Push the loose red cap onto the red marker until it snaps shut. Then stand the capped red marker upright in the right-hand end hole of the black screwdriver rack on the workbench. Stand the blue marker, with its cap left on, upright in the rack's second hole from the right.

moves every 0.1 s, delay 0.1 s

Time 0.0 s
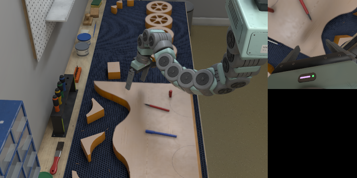C541 R498793597478598499436485424110e532725547

hold
B496496500
B487487500
B477478500
B473474500
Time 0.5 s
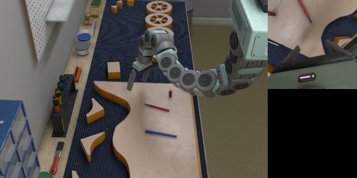C541 R505793590478598498436485424110e537725541

B477477500
B487487500
hold
hold
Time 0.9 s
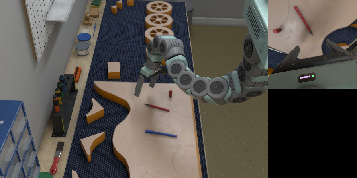C541 R509793585478598499436485424110e543725534

hold
hold
hold
hold
R500500500500498500460
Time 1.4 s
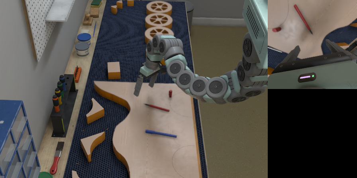C541 R509793585478598499436485424110e543725535

R500500499501496500460
R500500499501493501460
R500500498501490502500
R501500499502486502460
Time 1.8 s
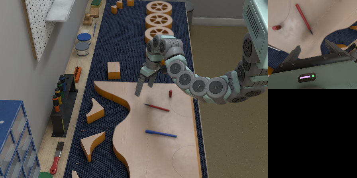C541 R509793585477597498444485418094e543726535

R501501498503483502460
R501501497503481502460
R501500497502481502468
R500500497502481502500
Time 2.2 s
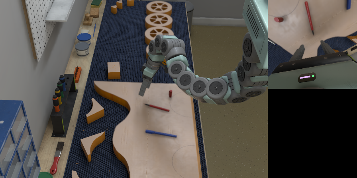C541 R510793584475597495471487405057e544726535

R501500498502481502500
R501500497502481502500
R501499498502481502500
R500500497502481502500
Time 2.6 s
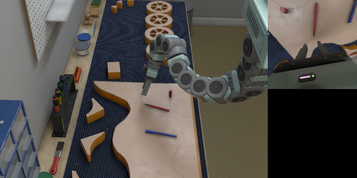C541 R510793582474596491499490400044e546727538

R501500498502481502500
R502500498502481502500
R502500498502481502500
R501500497502481501500
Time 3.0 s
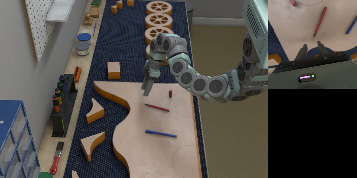C541 R511793581475596486527494404044e547727540

R501500497502481502500
R501499498501482502500e502491506
R502500498501482502500
R501500498501481501500
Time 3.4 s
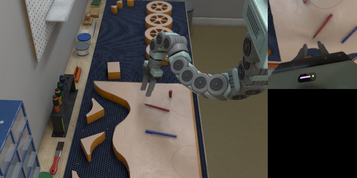C541 R511793580477596482553497415044e548725543

R502502496501481501500
R501499498501481502500
R502500497501481502500
R502500498501481501500
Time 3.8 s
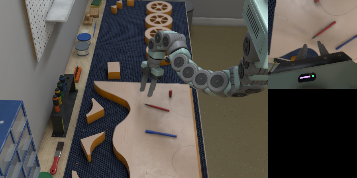C541 R512793579480595478574500433044e549724546

R502501497501481501500
R502500498501481501500
R502499498501481501500
R503500499501481501500
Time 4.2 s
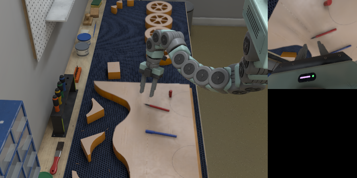C541 R513793578485596475589501453044e549722549

R503501497501481501500e503492509
R502501497501481501500
R503500498501481500500
R502499498500481500500
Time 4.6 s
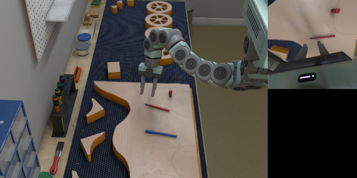C541 R514794577493596473599503484044e550719552

R503499499500481500500
R503500498500481501500
R502500497501481501500
R503500499501481500500
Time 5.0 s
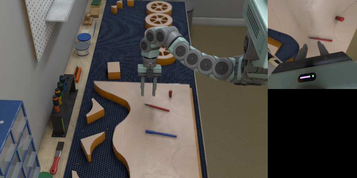C541 R515794576499596472600503508044e551715556

R502500499501481500500
R502500499500481500500e504485513
R502500497500481500500e505478518
R503499500501481500500e503474518
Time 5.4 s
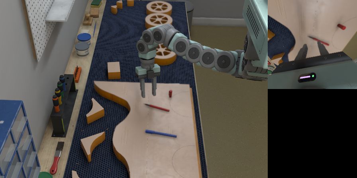C541 R516794576507596474593503536044e552709561

R503500498500481500500e498473515
R503500499500481500500e493474512
R503499500500482500500e491477506
R502499499500482500500
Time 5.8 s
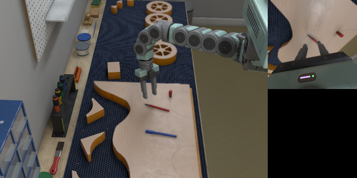C541 R517794575514596478580502560044e549699566

R502500499500481499500
R501499499501480499500e487487496
R501500499501481499500
R503500500500483499500
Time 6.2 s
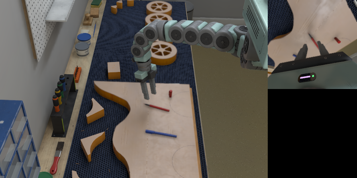C541 R518794575521596483560501580044e544694565

R501500499500485500500
R501499500501488499500
R501500500501491499500e479474497
R501500500500494500500
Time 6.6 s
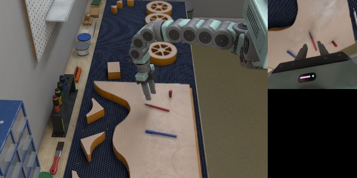C541 R518795574525596488544501590044e540691563

R501497503500496500500
R501499500500497500500
R500500499500498500500
hold
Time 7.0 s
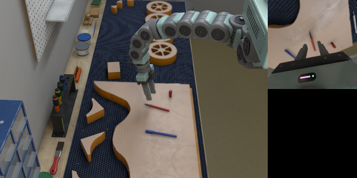C541 R519794575525596489539500592044e538687563

R500500500500499499500
hold
hold
hold
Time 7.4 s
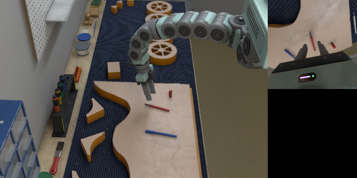C541 R518794575526596489539500592044e537687562

hold
R502504499500500500486
R504509498
R508516496e498503499
R510522495501500501500e495502497
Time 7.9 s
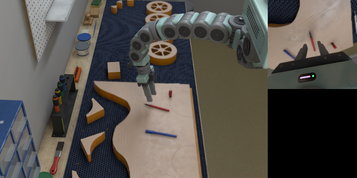C541 R520798574526596489539500592044e537689562

R511524495e496505497
R509522495
R507517497
R504513498
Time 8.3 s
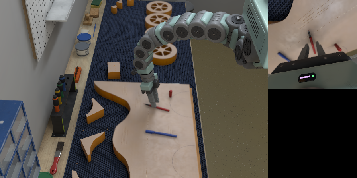C541 R525807572525596489539500592030e536693562

R503509500
R502507499
hold
hold
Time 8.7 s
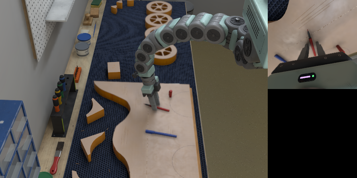C541 R525810571525596490539500592030e536695562

R501500500500499500470
hold
hold
hold
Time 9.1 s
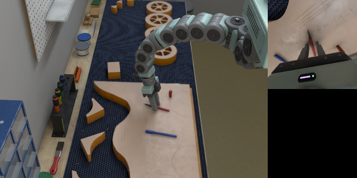C541 R525810571525596490538500593024e536695562

R500500500
hold
hold
hold
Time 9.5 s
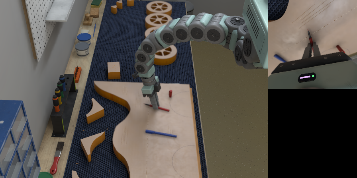C541 R525810571525596490538500593010e536695562

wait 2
R496498503500499501500
R492496506501498502500
R485493512502495504500
R478491517502492507500
R472488522503490510500
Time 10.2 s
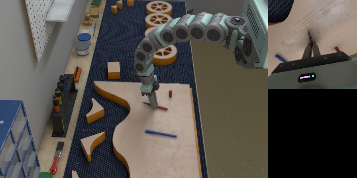C541 R519807576520598493531500595010e536693563

R469486525503489512500
R469487525503489515500
R471489526503490517500e515493510
R472490525503491518500e516494511
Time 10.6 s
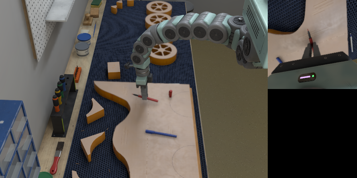C541 R507802586501600499516501599010e541690566

R472490525503491517500
R474490525502491518500
R474490524501491518500
R478491523500491518500
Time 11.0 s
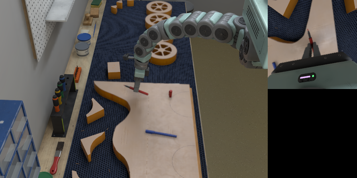C541 R497798596480598501504500600010e550694571

R479491522500492519500
R486493519500494519500
R491493514499495519500
R498493508499497520500
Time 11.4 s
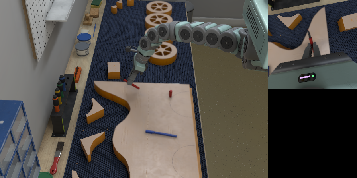C541 R489794605453588496493500600010e563707574

R504494503498498520500
R510496497498499520500
R513496494498501520500
R517497491498502520500
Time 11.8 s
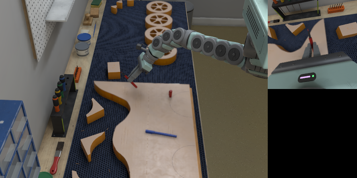C541 R492792605433574494491500600010e579721570

R518497489498502520500
R519497488499502520500
R519496490499502519500
R518497490499501517500
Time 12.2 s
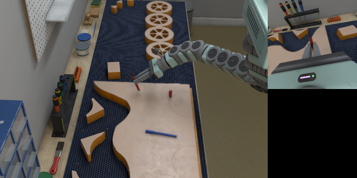C541 R500790600413550496495500600010e594733561

R515500491499501515500
R512502493499501512500
R508503496499501510500
R506504498500500507500
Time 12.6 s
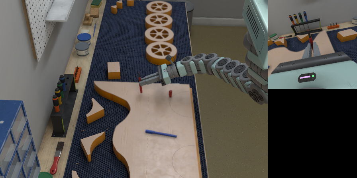C541 R506791597406533497497500600010e600743555

R503504497500500505500
R503504500500500503500
R501503497499500502500
R501501500
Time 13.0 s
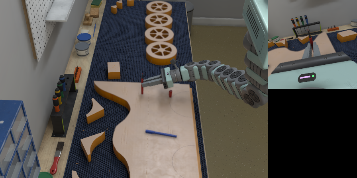C541 R507792596404528497497500600010e597748552

R502501500500500501500
Re500502500
hold
hold
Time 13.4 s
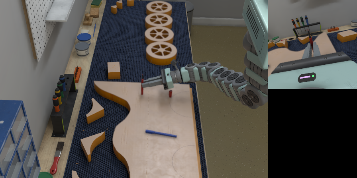C541 R507792596404527497497500600010e597749552

hold
hold
hold
R500501500
hold
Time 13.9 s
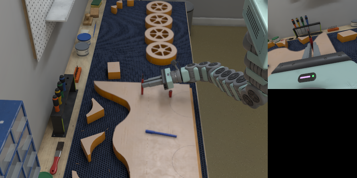C541 R507792596404527497497500600010e597749552

R500502500
R499503500
hold
R500501500
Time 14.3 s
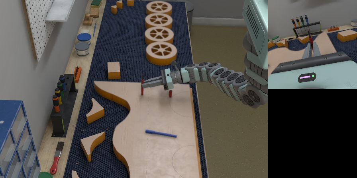C541 R507793596404527497497500600010e596750552

R500501500
R500501500500500500522
hold
hold
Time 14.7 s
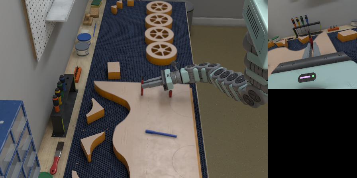C541 R507794596404527497497500600010e596750552

hold
hold
hold
hold
hold
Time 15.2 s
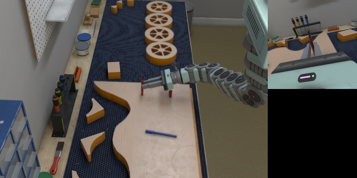C541 R507794596404527497497500600025e596750552

hold
hold
hold
hold
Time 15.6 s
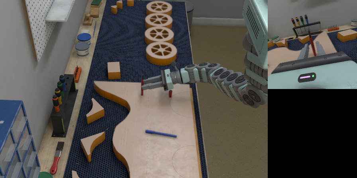C541 R507794596404527497497500600032e596750552

hold
hold
R505499500
R509498500
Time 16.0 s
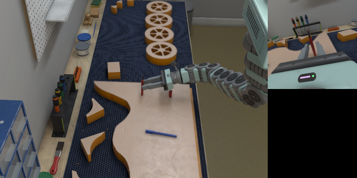C541 R508794596404527497497500600032e597750552

R507499501e498501496
R503499501e491503494
R500500500e487506494
Re488506494
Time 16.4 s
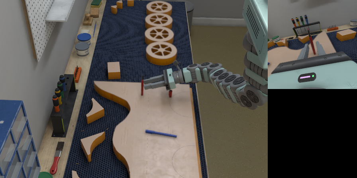C541 R510793596404527497497500600032e594751550

Re491507495
hold
Re494507495
hold
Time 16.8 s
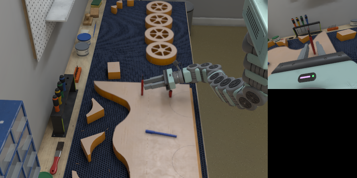C541 R510793596404527497497500600032e591754548

Re497507497
hold
Re500509496
hold
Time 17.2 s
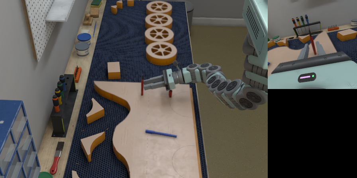C541 R510794596404527497497500600032e591757547

Re501506498
hold
Re502507498
hold
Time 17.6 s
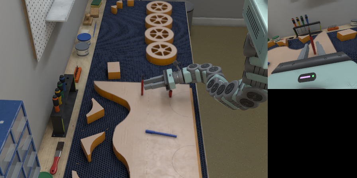C541 R510794596404527497497500600032e591759547

R500500501e505506499
Re505506499
hold
Re504504499
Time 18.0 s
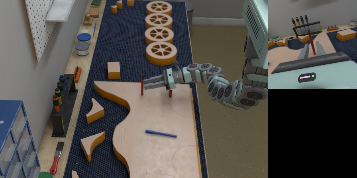C541 R510793597404527497497500600032e593761547

hold
Re506503500
hold
Re507502501
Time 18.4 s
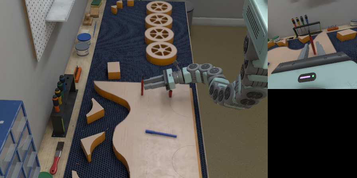C541 R510794596404527497497500600032e595762547

hold
Re507501501
hold
Re506499501
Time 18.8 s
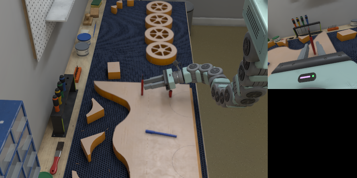C541 R510793596404527497497500600032e597763547

R500500500
R499500499500500500506e506498501
R507499499500500499500e511499500
R520498500500500498500e517498498
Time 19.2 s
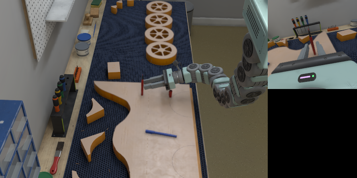C541 R510793596404528497497500600032e600762548

R532499500500501494500e522497495
R536501498500500489500
R540504496500499484500
R544506495500499482500
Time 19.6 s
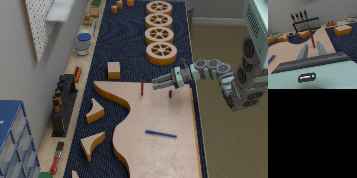C541 R525793596409542497497500600038e611759546

R544507496500500482500
R540505496500500484500
R534503497500500486500
R528502498500499489500
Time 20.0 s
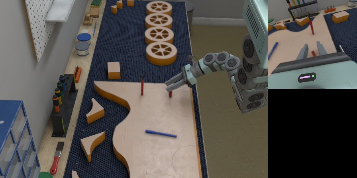C541 R542795594422562498497500600038e620753544

R521503500500499491500
R515502500500500494500
R509501499500500496500
R507501499500500497500
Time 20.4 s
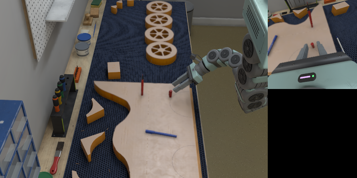C541 R549796593428569498497500600038e623750544

R504500499
R503501499
R502501500500499499500
R500500500
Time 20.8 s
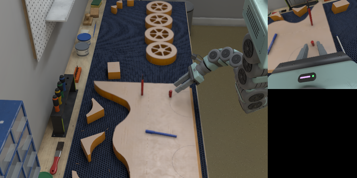C541 R551796593429571498497500600038e624750544

R499499500500500500500
R500500500
hold
hold
